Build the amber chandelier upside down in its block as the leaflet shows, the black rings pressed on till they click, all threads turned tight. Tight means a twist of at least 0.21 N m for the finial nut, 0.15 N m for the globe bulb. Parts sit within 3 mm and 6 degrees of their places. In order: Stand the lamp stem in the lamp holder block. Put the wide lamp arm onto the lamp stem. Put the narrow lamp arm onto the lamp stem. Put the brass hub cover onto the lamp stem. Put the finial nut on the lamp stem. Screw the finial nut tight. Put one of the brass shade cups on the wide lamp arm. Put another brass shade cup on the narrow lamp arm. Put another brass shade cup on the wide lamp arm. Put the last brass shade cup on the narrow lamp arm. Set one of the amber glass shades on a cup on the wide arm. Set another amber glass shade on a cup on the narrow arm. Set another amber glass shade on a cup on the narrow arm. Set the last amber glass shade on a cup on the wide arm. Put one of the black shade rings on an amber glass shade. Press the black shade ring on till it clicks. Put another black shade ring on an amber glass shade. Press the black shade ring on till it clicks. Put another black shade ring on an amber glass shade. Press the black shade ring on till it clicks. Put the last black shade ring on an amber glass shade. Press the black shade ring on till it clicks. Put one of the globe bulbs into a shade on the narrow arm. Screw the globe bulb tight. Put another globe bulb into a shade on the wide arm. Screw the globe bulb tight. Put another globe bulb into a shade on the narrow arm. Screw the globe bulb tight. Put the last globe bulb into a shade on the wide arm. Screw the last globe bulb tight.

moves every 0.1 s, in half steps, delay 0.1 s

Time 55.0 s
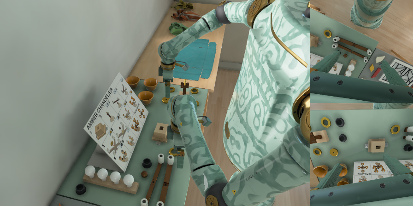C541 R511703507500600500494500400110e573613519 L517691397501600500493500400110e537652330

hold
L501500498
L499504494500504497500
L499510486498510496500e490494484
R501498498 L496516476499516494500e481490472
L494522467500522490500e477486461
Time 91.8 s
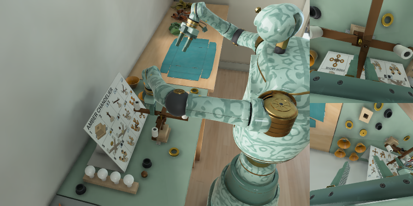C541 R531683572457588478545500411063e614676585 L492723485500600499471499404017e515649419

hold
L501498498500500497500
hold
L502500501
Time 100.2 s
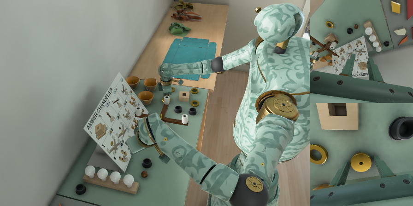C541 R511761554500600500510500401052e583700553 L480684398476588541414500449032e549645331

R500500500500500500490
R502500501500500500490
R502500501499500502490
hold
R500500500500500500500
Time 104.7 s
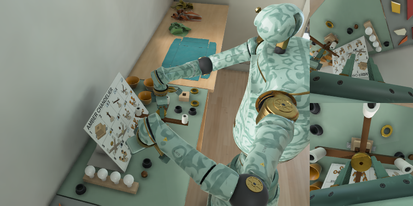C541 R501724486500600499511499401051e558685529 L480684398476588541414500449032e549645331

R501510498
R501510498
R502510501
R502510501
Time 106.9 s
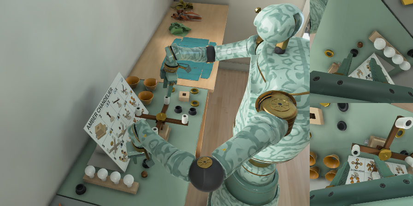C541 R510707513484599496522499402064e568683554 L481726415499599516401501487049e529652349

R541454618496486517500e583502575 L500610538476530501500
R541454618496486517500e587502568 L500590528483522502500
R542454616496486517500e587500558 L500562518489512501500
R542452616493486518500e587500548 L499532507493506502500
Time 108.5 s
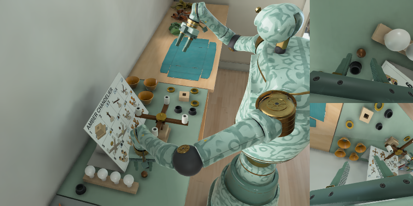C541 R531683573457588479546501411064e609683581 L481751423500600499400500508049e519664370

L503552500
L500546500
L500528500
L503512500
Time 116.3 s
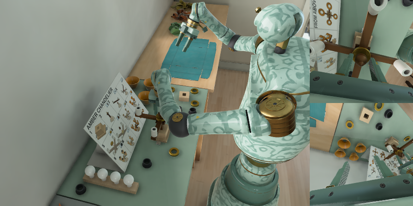C541 R531683573457588479546501411064e609683581 L503726485499600499596500471042e518672415

hold
hold
L500498500500450500500
L501498498502402501500
L503498500502382501500e491474498
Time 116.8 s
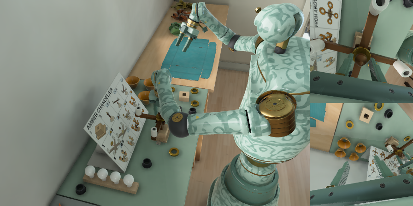C541 R531683572457588479546501411064e609683581 L502726485499600499599501484042e518671415

L503500500503382500500
L500500500503380500500
L498500499502380501500
L500498500502380501500
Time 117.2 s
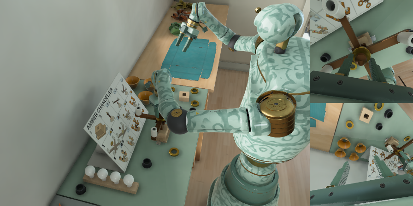C541 R531683573457588479546501411064e609683581 L503727485499600499576501565042e517667414

L502498501502382501500
L503498500502382501500
L501498498502380501500
L501498498503380500500
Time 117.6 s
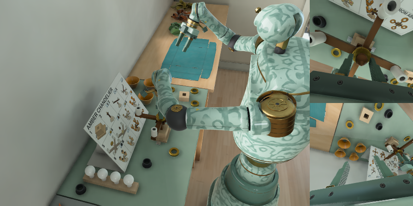C541 R531683573457588479546501411064e609683581 L503726485499600499498501600042e516662415

L500498500503380500500
L500500500502380501500e498472506
L500500500502380501500
L500498500503380500500
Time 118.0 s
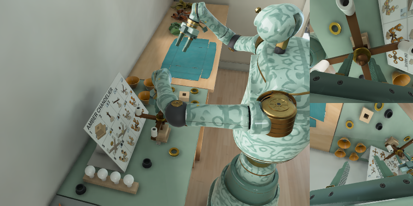C541 R531683572457588479546501411064e609683581 L503727485499600499421500562042e515657415

L501498498503380500500
L501498498502380501500
L500500500502382501500
L500498500503380500500e501470511
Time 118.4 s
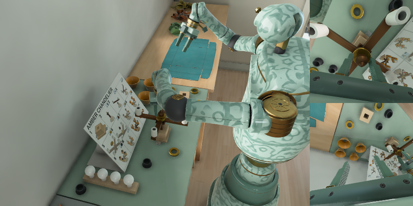C541 R531683572457588479546501411064e609683581 L503726485499600499402499479042e515652416

L500498500503380500500
L501498498503380500500
L501500498503380500500
L501498498502380501500
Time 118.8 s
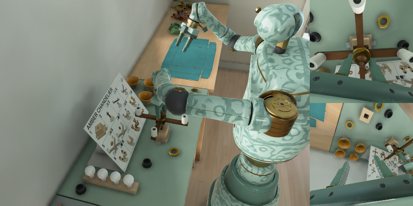C541 R531683573457588479546501411064e609683581 L502727485499600499454499411042e515646418

L501498498500388500500e507468516
L500498500500420500500
L500498500502456501460
L501500498502482501460
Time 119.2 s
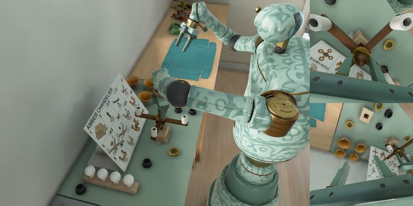C541 R531683573457588479546501411064e609682581 L502726485499600499529499404042e517640421

L501500498500496500460
L501500498500500500490
L501500498500500500490
L501500498500500500490
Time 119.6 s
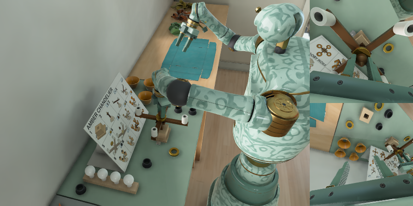C541 R531683573457588479546501411064e609683581 L502726485499600499537500407028e517640421

hold
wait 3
L500500500498550499500
L500500500498598499500
L501500498498618499500
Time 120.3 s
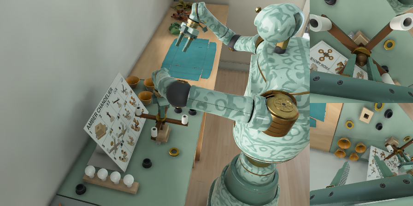C541 R531683573457588479546501411064e609683581 L502726485499600499514499401028e516641421

L501500498498620499500
L501500498498620499500
L501500498497620500500e498524496
L501500498497620500500
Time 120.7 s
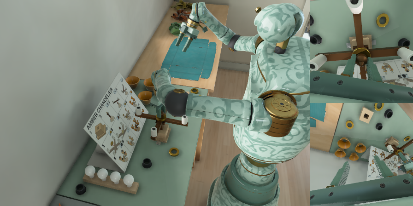C541 R531683573457588479546501411064e609683581 L502726485500600500432500426028e515648417

L501500498497620500500
L501500498497620500500
L501500498497618500500
L503500500497620500500
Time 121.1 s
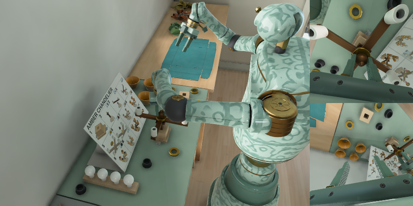C541 R531683573457588479546501411064e609682581 L503726485500600500400500505028e515653416

L503500500497620500500
L501500498498620499500
L501500498498618499500
L503500500498620499500e501516498
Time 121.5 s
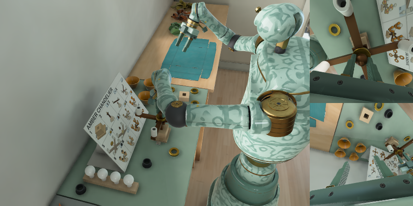C541 R531683573457588479546501411064e609682581 L502727485499600499440500580028e515659415

L503500500497620500500
L501500498497618500500
L501500498497620497500
L501500498497620497500
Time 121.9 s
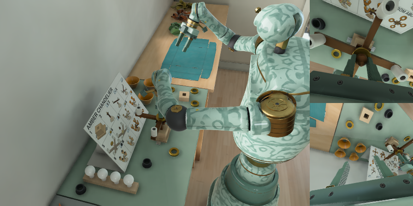C541 R531683573457588479546501411064e609683581 L502727485499600500523500597028e516663414

L501500498497620500500
L501500498497618500500
L501500498497620500500
L501500498497620500500
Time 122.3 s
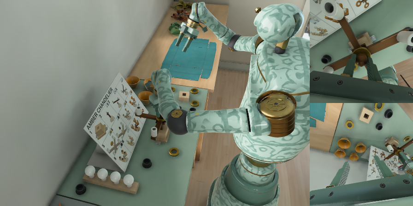C541 R531683573457588479546501411064e609683581 L503727485500600500590501544028e517668414

L501500498497612500500
L501500498497580500500
L501500498498544499514
L501500498500518500500
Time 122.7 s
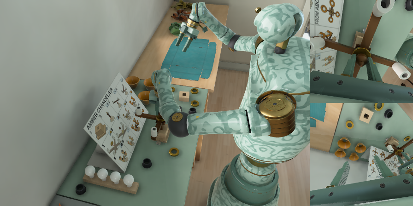C541 R531683573457588479546501411064e609683581 L503727485499600499597501476028e518671415

hold
hold
L500498500
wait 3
L501500498500452500500
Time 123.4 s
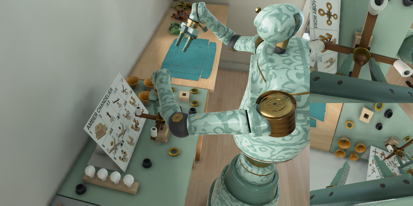C541 R531683572457588479546501411064e609683581 L503727485499600499596501472042e518672415

L501500498502402501500
L500498500502382501500
L500498500502380501500
L500498500503380500500
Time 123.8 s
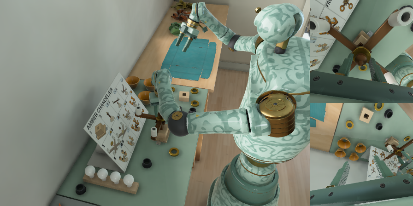C541 R531683572457588479546501411064e609683581 L503727485499600499596501527042e517669415

L501500498503380500500e494474498
L501500498502382501500
L501498498502380501500
L503498500502380501500
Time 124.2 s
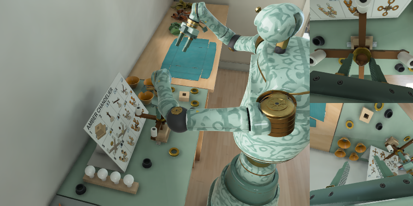C541 R531683572457588479546501411064e609682581 L502727485499600499540501592042e516664415

L500498500502380501500
L502500501503380500500
L500498500503380500500
L501498498502380501500
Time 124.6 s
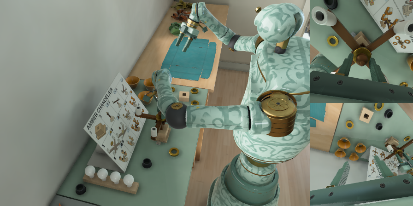C541 R531683572457588479546501411064e609683581 L503727485499600499455500589042e516660415

L500498500502380501500
L502500501503380500500e498472509
L500498500503380500500
L501498498500380500500
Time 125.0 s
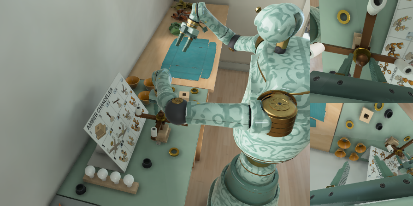C541 R531683573457588479546501411064e609682581 L503727485499600499402499521042e515655416

L501498498500382500500
L500498500502380501500
L500500500503380500500
L501500498503380500500
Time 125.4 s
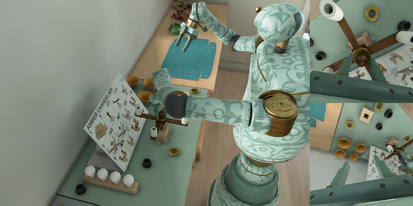C541 R531683573457588479546501411064e609682581 L502727485499600499421498438042e515650418

L501498498502380501500e504464511
L501498498502380501500
L500498500502386501500
L500498500502420501500
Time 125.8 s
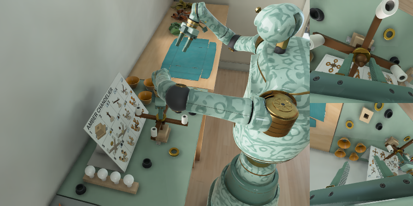C541 R531683573457588479546501411064e609683581 L502727485499600499498499400042e516643420

L500498500502456501460
L501500498500484500460
L501498498500496500469
hold
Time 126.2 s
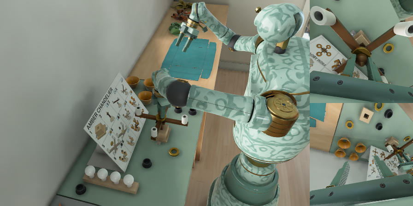C541 R531683573457588479546501411064e609682581 L502727485499600499537499407029e516641421

hold
hold
hold
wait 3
L501498498498548499500
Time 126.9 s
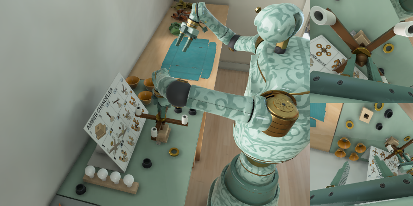C541 R531683573457588479546501411064e609683581 L502727485499600499537500407029e516641421

L501498498498598499500
L503500497498618499500
L503500497498620499500
L503500497496620499500e498524493
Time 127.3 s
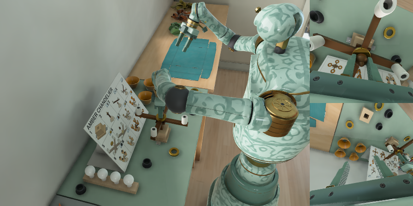C541 R531683573457588479546501411064e609683581 L502727485499600500471500404029e515645419

L501500498496620499500
L501500498497620500500
L501500498497620500500
L501500498497620500500
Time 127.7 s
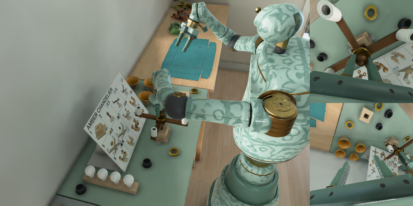C541 R531683573457588479546501411064e609683581 L503727485499600500408499461029e515651417

L501500498497620500500
L501500498497620500500
L501500498497620500500
L501500498498620499500e503516497
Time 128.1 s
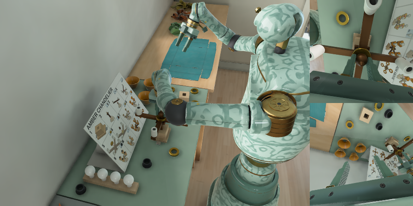C541 R531683573457588479546501411064e609683581 L503727485499600499412500547029e515657415

L501500498498620499500
L503500497498618499500
L503500497497618500500
L503500497496620499500
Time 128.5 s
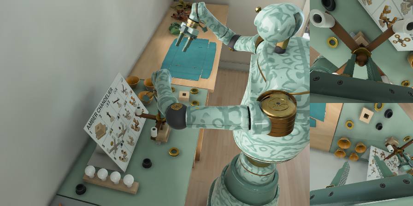C541 R531683573457588479546501411064e609682581 L503727485499600500479500598028e516661414

L503500497496622499500
L503500497496620499500
L501500498496620499500
L501500498497620500500
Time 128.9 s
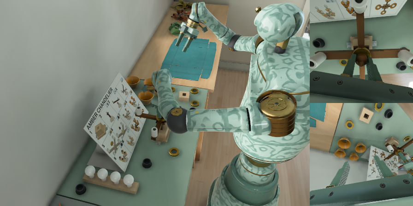C541 R531683573457588479546501411064e609682581 L503727485499600499563501578028e517666414

L501500498498620499500
L500500497498620499500
L500500497498612499500
L501500498498580499500
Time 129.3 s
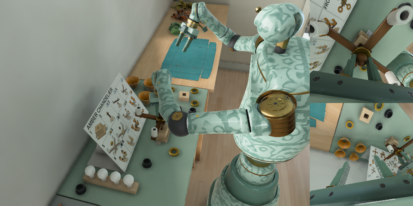C541 R531683573457588479546501411064e609682581 L503727485499600499600501502028e518670414

L501500498498544499514
L501500498500518500500
L501500498500506500500
hold
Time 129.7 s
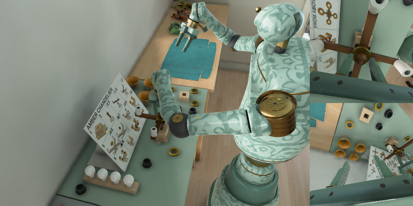C541 R531683572457588479546501411064e609682581 L503727485499600499596501472042e518672414

L502498501
hold
hold
hold
L501500498500450500500
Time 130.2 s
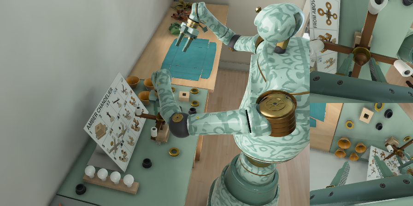C541 R531683573457588479546501411064e609682581 L503727485499600499596500472042e518672415

L501500498502402501500
L500498500502382501500
L500498500502380501500
L500498500502380501500
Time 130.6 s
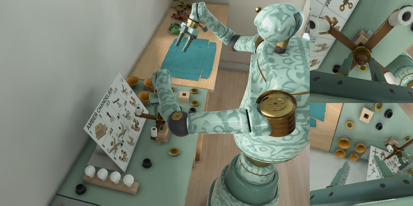C541 R531683573457588479546501411064e609682581 L503727485499600499596501528042e518670414

L501498498502382501500e491474498
L501498498502382501500
L500500500502380501500
L502500501503380500500
